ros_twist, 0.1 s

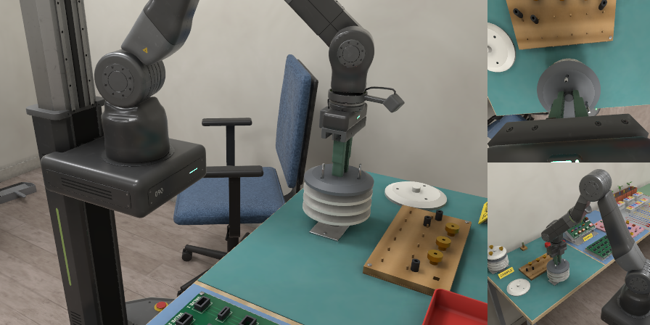R 526 49 127, 0 0 -100, -6 -100 0, 16. Base. Camera 745 -754 480, -44 81 -39, 88 47 0

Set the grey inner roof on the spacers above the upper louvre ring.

twist: {linear: {x: 0.000, y: 0.000, z: 0.000}, angular: {x: 0.00, y: 0.00, z: 0.00}}
gripper: {position: 0.031}
cmd_vel: {linear: {x: 0.000, y: 0.000}, angular: {z: 0.00}}
